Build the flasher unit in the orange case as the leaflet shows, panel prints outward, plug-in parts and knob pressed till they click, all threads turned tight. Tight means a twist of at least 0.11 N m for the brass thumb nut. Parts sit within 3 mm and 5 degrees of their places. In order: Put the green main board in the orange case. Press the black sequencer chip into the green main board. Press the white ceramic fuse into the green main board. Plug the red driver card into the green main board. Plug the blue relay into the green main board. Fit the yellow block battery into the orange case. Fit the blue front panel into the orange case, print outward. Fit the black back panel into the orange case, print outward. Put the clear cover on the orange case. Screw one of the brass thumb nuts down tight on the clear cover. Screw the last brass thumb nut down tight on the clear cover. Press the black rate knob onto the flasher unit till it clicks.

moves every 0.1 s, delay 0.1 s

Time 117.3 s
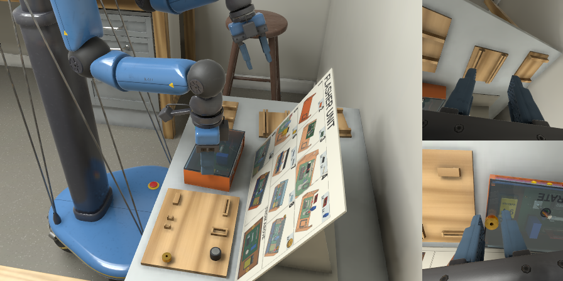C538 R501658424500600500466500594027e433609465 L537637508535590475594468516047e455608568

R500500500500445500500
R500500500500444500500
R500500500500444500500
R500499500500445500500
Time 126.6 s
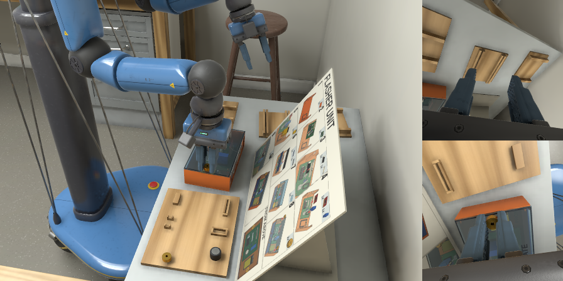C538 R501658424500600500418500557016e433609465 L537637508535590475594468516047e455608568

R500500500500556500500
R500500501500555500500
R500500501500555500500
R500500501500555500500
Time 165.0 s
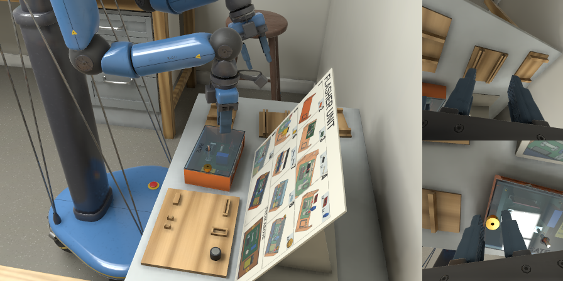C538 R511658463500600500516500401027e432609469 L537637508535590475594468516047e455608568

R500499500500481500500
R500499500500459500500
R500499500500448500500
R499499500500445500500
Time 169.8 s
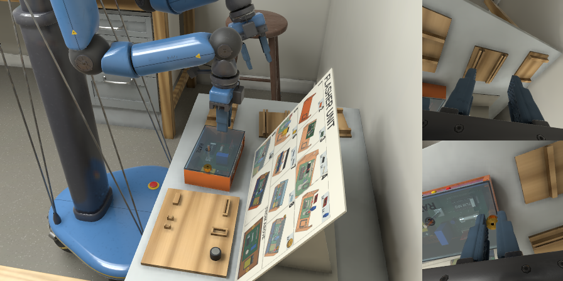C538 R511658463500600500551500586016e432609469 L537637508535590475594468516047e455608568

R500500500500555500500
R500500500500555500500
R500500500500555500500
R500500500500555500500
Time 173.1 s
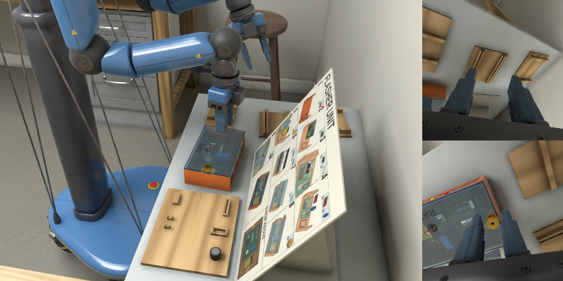C538 R511658463500600500523500597027e432609469 L537637508535590475594468516047e455608568

R499500500500445500500
R499499500499444500500
R500499500499444500500
R500500501500445500500
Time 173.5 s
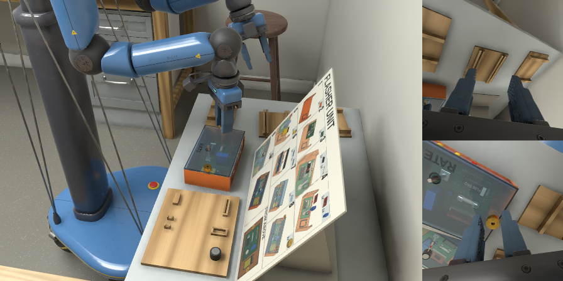C538 R511658463500600500442500582027e432609469 L537637508535590475594468516047e455608568

R500500500500445500500
R500500500500445500500
R500500500500445500500
R500500500500445500500
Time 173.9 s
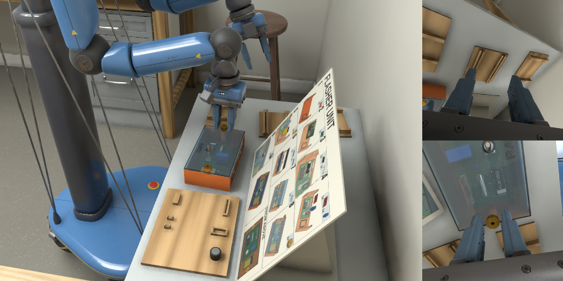C538 R511658463500600500401500511027e432609469 L537637508535590475594468516047e455608568

R500500500500445500500
R500499500500445500500
R500499500500445500500
R500500500500453500483
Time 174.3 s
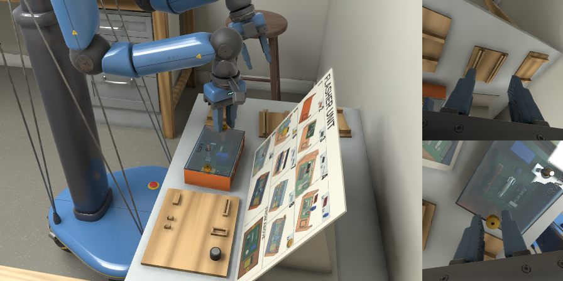C538 R511658463500600500425500434027e432609469 L537637508535590475594468516047e455608568

R500500500500475500500
R500500500500493499500
hold
hold
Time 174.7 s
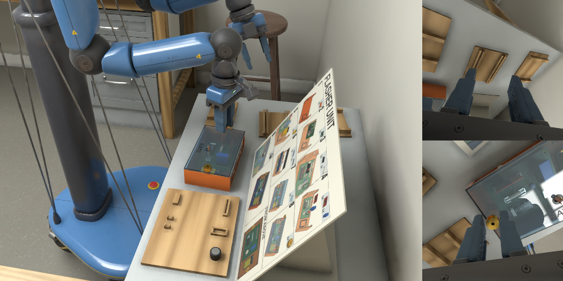C538 R511658463500600500442500418016e432609469 L537637508535590475594468516047e455608568

hold
R500499500500509500500
R500500500500531500493
R500500500500548500500
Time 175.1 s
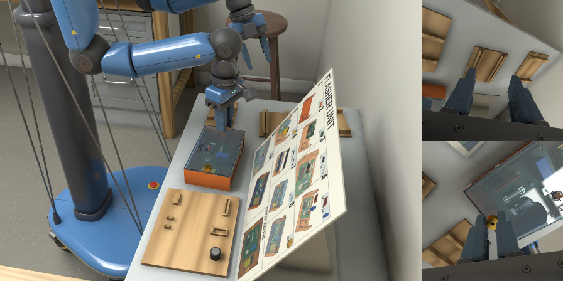C538 R511658463500600500420500440016e432609469 L537637508535590475594468516047e455608568

R500500500500554500500
R500500500500555500500
R500500500500555500500
R500500500500555500500
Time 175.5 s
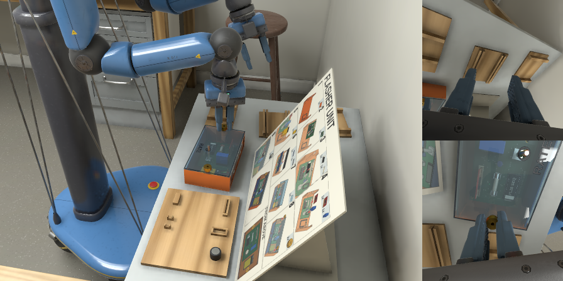C538 R511658463500600500402500520016e432609469 L537637508535590475594468516047e455608568

R500500500500556500500
R500500500500556500500
R500500500500555500500
R500500500500555500500
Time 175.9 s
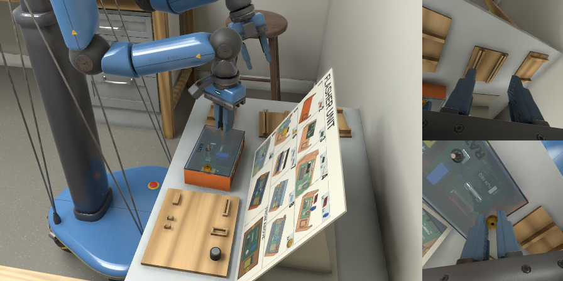C538 R511658463500600500441500581016e432609469 L537637508535590475594468516047e455608568

R500500500500555500500
R500500500500556500500
R500500500500556500500
R500500500500555500500
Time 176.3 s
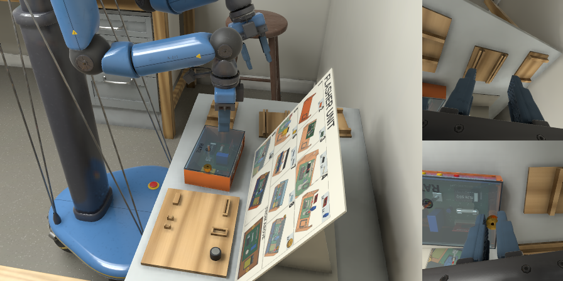C538 R511658463500600500532500595016e432609469 L537637508535590475594468516047e455608568

R500500500500555500500
R500500500500555499500
R500500500500555499500
R500500500500556500500
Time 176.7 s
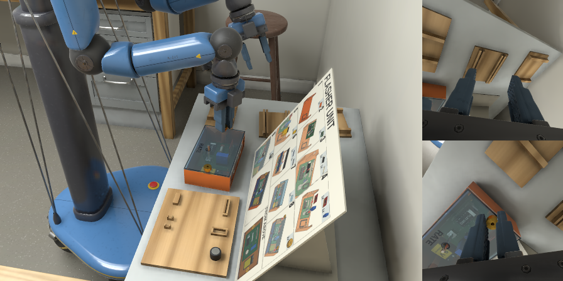C538 R511658463500600500587500549016e432609469 L537637508535590475594468516047e455608568

R500500500500555500500
R500500500500555500500
R500500500500555500500
R500500500500555500500
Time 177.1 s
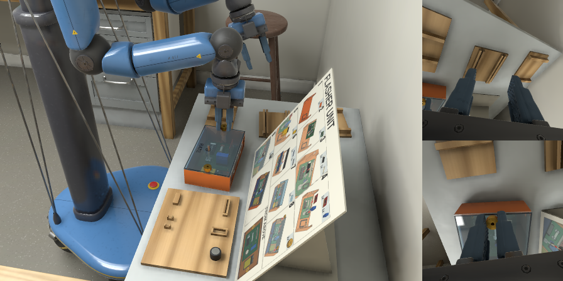C538 R511658463500600500590500457016e432609469 L537637508535590475594468516047e455608568

R500500500500556499500
R500500500500556499500
R500500500500555500500
R500500500500546500500
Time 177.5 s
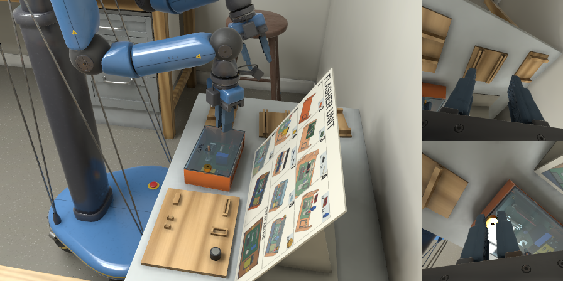C538 R511658463500600500529500404016e432609469 L537637508535590475594468516047e455608568

R499500500500525500500
hold
hold
R500500500500500500511
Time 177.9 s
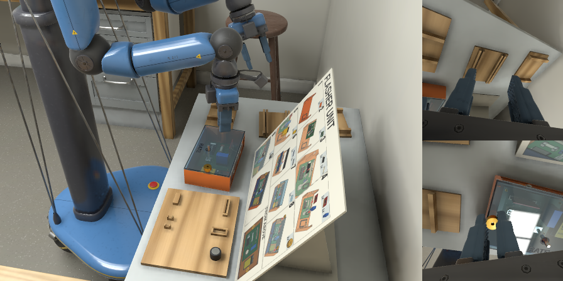C538 R511658463500600500516500401016e432609469 L537637508535590475594468516047e455608568

hold
hold
hold
R500499500500498500500
R500499500500481500500
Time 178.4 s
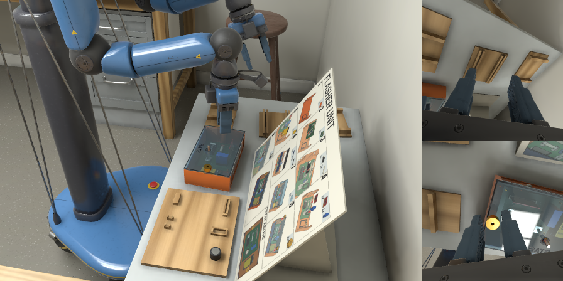C538 R511658463500600500517500401027e432609469 L537637508535590475594468516047e455608568

R500499500500459500500
R500499500500448500500
R500499500500445500500
R500499500500444500500
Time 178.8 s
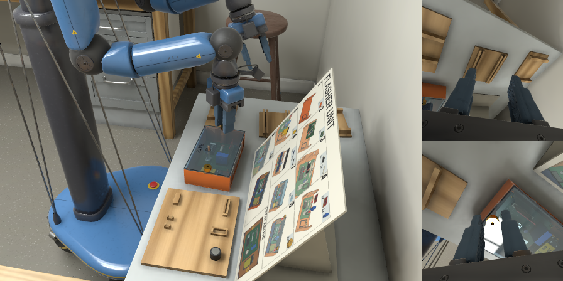C538 R511658463500600500578500437027e432609469 L537637508535590475594468516047e455608568

R500500500500445500500
R499500500500445500500
R499500500500445500500
R500500500500445500500
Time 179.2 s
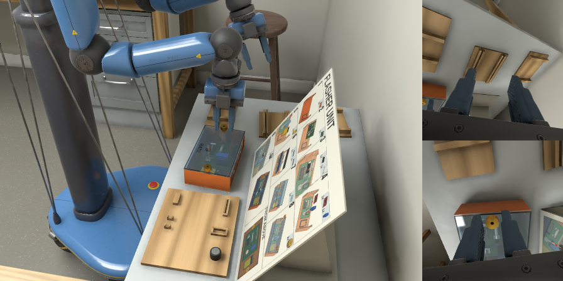C538 R511658463500600500600500506027e432609469 L537637508535590475594468516047e455608568

R500500500500445500500
R500500500500445500500
R500500500500444500500
R500500500500444500500
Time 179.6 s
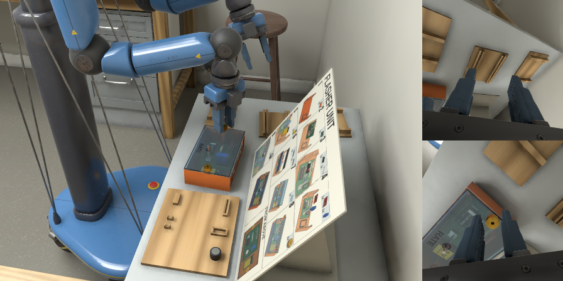C538 R511658463500600500562500579027e432609469 L537637508535590475594468516047e455608568

R500499500500445500500
R500499500500445500500
R500500500500445500500
R500500500499445500500
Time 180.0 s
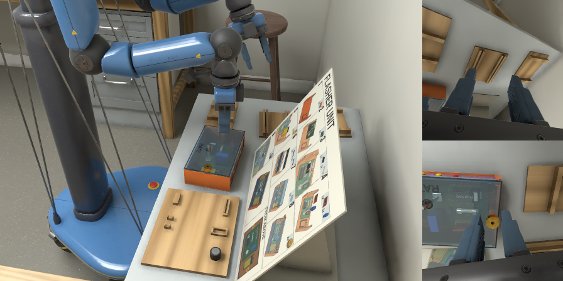C538 R511658463500600500481500598027e432609469 L537637508535590475594468516047e455608568

R500500500499445500500
R499500500500445500500
R499499500500445500500
R500499500500445500500
